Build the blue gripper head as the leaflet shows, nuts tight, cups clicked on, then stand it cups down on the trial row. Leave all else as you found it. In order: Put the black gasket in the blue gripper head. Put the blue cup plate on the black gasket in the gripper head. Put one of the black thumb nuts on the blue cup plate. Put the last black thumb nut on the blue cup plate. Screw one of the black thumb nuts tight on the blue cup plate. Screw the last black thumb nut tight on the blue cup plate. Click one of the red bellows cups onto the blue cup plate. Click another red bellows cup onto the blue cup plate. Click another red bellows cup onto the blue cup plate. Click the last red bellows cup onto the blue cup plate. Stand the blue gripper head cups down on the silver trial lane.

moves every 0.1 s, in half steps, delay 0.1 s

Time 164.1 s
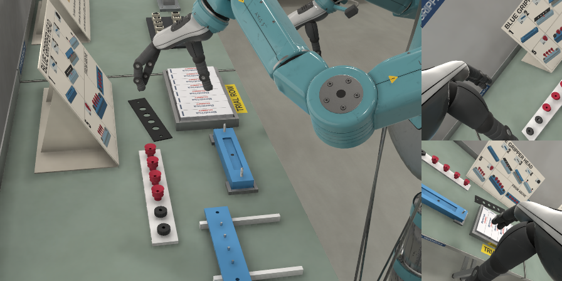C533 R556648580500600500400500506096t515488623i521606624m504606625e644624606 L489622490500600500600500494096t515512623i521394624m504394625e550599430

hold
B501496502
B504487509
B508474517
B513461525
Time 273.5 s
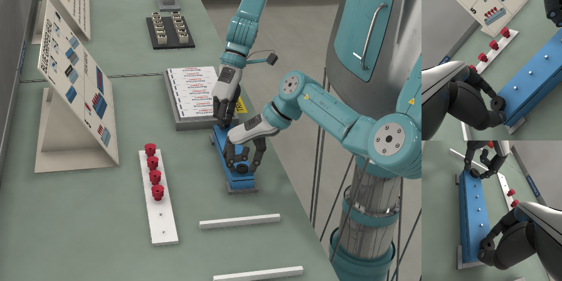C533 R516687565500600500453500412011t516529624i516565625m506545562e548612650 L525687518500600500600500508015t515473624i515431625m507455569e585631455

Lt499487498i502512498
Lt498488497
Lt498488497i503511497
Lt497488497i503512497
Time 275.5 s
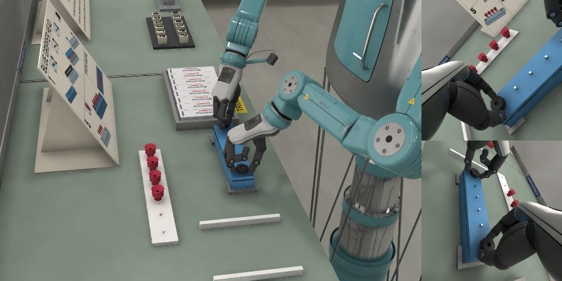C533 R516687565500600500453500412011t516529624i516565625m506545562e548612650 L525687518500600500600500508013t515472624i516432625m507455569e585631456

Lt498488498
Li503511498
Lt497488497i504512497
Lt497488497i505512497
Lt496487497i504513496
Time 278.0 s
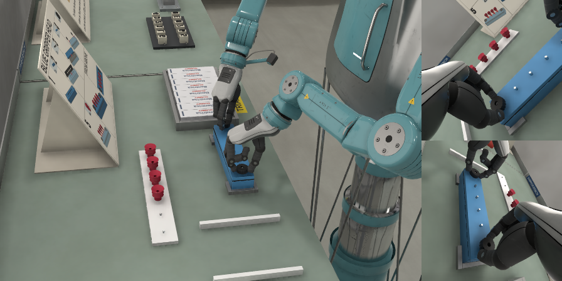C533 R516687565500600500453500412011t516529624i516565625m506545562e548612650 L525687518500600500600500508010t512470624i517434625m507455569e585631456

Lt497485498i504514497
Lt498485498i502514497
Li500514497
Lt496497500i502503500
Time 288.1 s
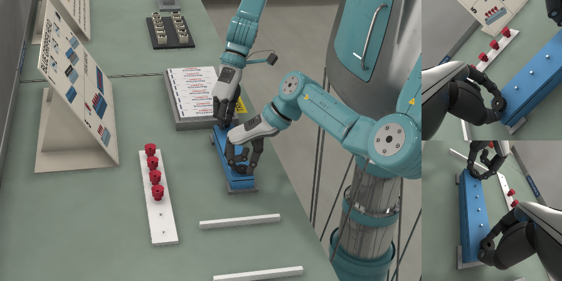C533 R516687565500600500453500412011t516529624i516565625m506545562e548612650 L525687517500600499600500508005t506466625i525437626m507455569e585631456

Lt494500499i505501499
Lt494502499i505499499
Lt499504500i501497500
Lt506507500i494493500
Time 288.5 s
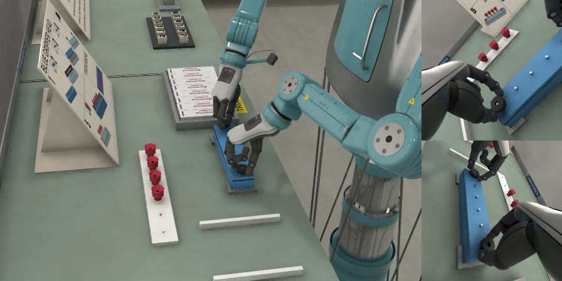C533 R516687565500600500453500412011t516529624i516565625m506545562e548612650 L525687518500600500600500508004t500465624i531438625m507455569e585631456

Lt513508500i488493500
Lt515507500i486495500
Lt511502500i490500500
Lt505494499i495506499
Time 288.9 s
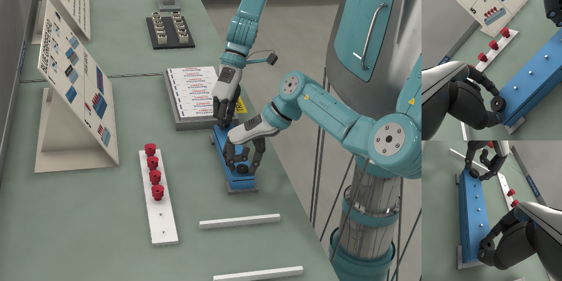C533 R516687565500600500453500412011t516529624i516565625m506545562e548612650 L525687518500600500600500508015t510473624i520430625m507455569e585631456

Lt502488498i499512498
Lt501486497i501513497
Lt499488498
Lt498489497i502511497
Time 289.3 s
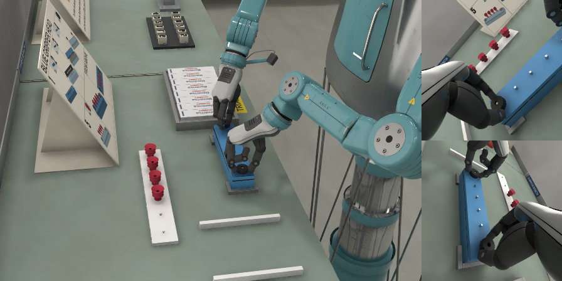C533 R516687565500600500453500412011t516529624i516565625m506545562e548612650 L525687518500600500600500508010t514470624i515434625m507455569e585631456

Lt498488497i503511497
Lt498488497i504511497
Lt497488497i504511497
Lt497487497
Lt496487497i503512497
hold
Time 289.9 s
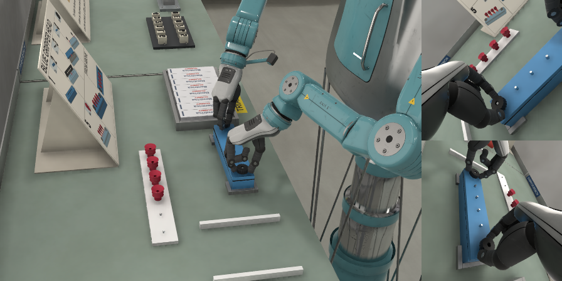C533 R516687565500600500453500412011t516529624i516565625m506545562e548612650 L525687518500600499600500508010t513470625i519434625m507455569e585631456

Lt497487497
Lt498492498i501507498
Lt496499499i502500499
Lt494503500i503496500
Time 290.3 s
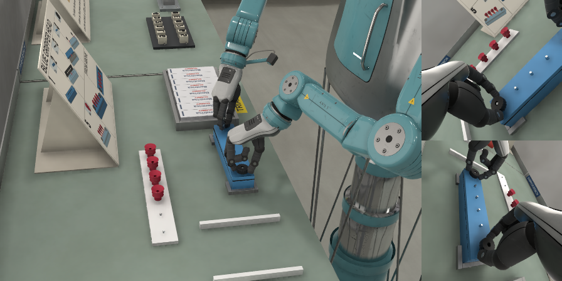C533 R516687565500600500453500412011t516529624i516565625m506545562e548612650 L525687518500600500600500508009t511470625i522435625m507455569e585631456

Lt496503500i501496500
Lt502504500i498496500
Lt507503500i494497500
Lt509502500i492498500
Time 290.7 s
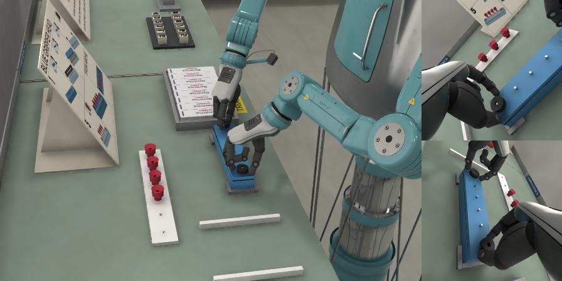C533 R516687565500600500453500412011t516529624i516565625m506545562e548612650 L525687518500600500600500508014t507473625i523431625m507455569e585631456

Lt499500500i501500500
Lt501501500i499501500m500501503
Lt502502499i498501500m499501505
hold
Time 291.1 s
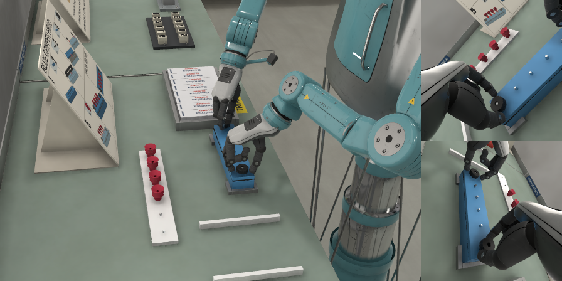C533 R516687565500600500453500412011t516529624i516565625m506545562e548612650 L525687518500600500600500508017t511474625i520429625m507456570e585631456

Lt502494500i497502500
Lt501496500i499503500m500500501
Li499504500
Lt501501500i500504500
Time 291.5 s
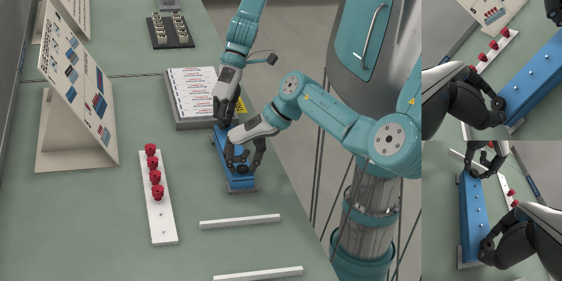C533 R516687565500600500453500412011t516529624i516565625m506545562e548612650 L525687518500600500600500508014t515472624i515431625m506457574e585631456

Lt500501500i500504500
Li500505500
Lt500496499i500503499
Lt501492498i501506498m500500497
Lt501494499i501504499
Lt501494499i501506499m500500497
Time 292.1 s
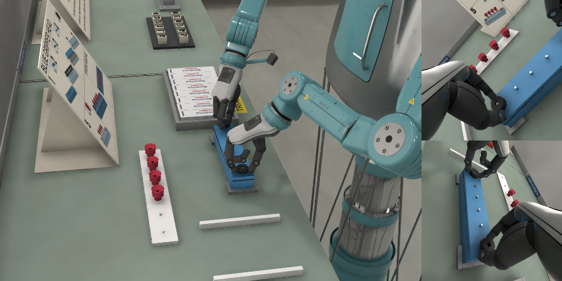C533 R516687565500600500453500412011t516529624i516565625m506545562e548612650 L525687518500600500600500508011t515472624i515435625m506456573e585631456

Lm500500497
Lt501494499m500500497
Li501507498m500500497
Lt501493499m500500497
Lm500500497
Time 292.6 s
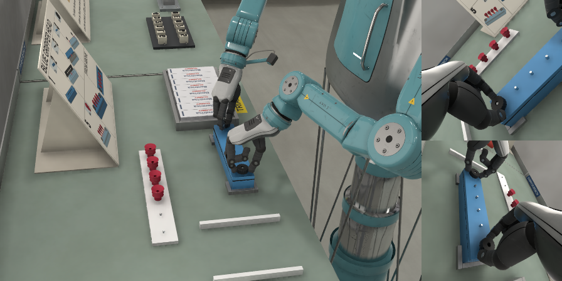C533 R516687565500600500453500412011t516529624i516565625m506545562e548612650 L525687518500600500600500508011t515472624i516435625m506456568e585631456

Lm500500497
Li501507498m500500497
Lt501492498i501508498
Lm500499498
hold
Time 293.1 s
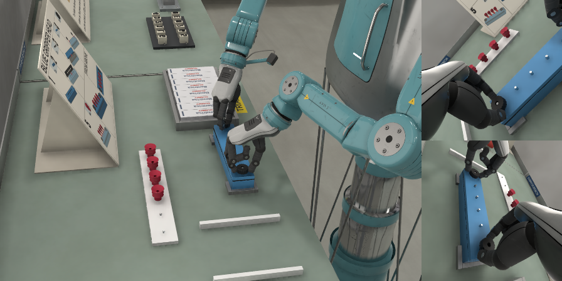C533 R516687565500600500453500412011t516529624i516565625m506545562e548612650 L525687518500600500600500508011t515471624i515435625m506456564e585631455

hold
Lt501493498i501507498m500501502
Lt500504500i500496500m500501503
Lt500505500i500495500m500501504
Lt501504500
Li499498500m500500502
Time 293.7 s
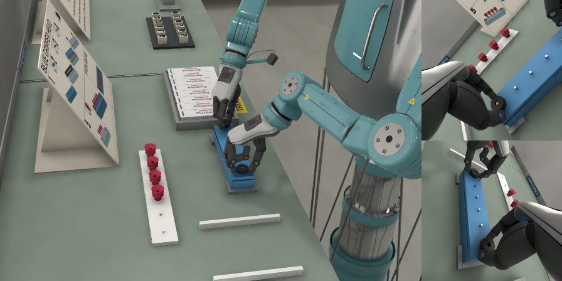C533 R516687565500600500453500412011t516529624i516565625m506545562e548612650 L525687518500600500600500507014t515474624i515432625m506456566e585631456

Lt502501500m500500502
Lt501499500i499501500
Lt501494499i501506499m500500502
Lt501486498i502514498
Lt500482496i502518496
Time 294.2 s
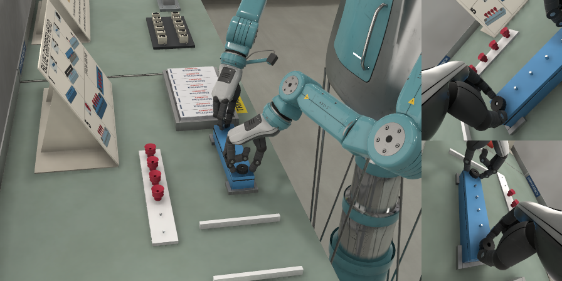C533 R516687565500600500453500412011t516529624i516565625m506545562e548612650 L525687518500600500600500508013t517473624i515433625m506457569e585631456

Lt497485497
Li503515496
Lt496485496m500500501
Lt497484496i505516495
Lt496483496i505516495
Lt497482496i505517495
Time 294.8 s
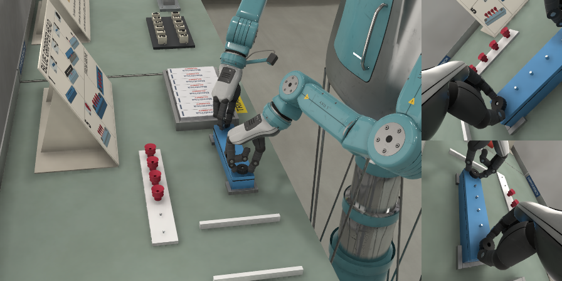C533 R516687565500600500453500412011t516529624i516565625m506545562e548612650 L525687518500600500600500508009t513470624i517435625m506457570e585631456

Lt497481497i503517495
Li501518495
Lt500482497i499518495
Lt492498499i504504499
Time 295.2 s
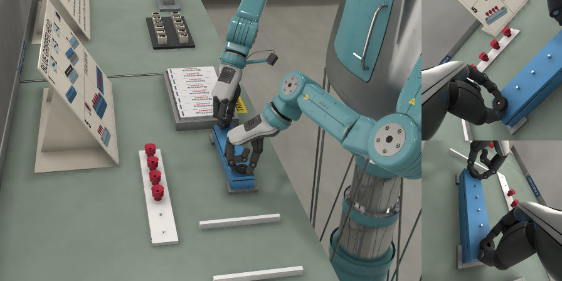C533 R516687565500600500453500412011t515529624i516565625m506545562e548612650 L524687517500600499600500508005t507467625i525437626m506457570e585631455

Rt502512497i501488496 L503502506t490500499i505501499
L503502508502502500500t492502499i504500499
Lt500506500i500496500
L500500500t509508500i492493500
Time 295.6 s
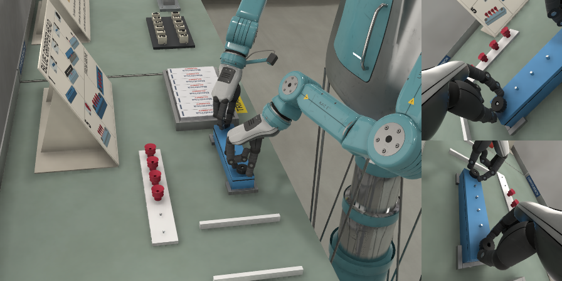C533 R516687565500600500453500411011t516529624i515564625m506545562e548612650 L525687518500600500600500508004t498466625i531439625m506457570e585631456

Lt515509500i485492500
Lt516506500i485495500
Lt510499499i491502499
Lt505490498i498510498
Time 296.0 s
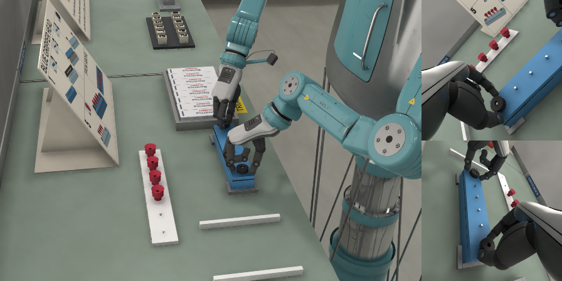C533 R516687565500600500454500411011t516529624i515564625m506545562e548612650 L525687518500600500600500508016t512475625i518430625m506457570e585631456

Lt502484497i502517497
Lt497485496i502516496
hold
Lt497485496i502515496
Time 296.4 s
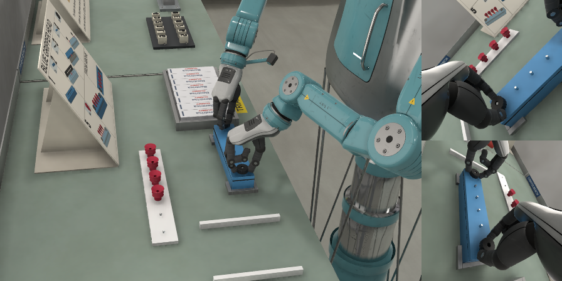C533 R516687565500600500454500411011t516529624i515564625m506545562e548612650 L525687518500600500600500508010t515471624i515435625m507457570e585631455

Li504515496
Lt497484496
Li504516495
Lt497483496i503516495
Rt500512497 Lt497483496
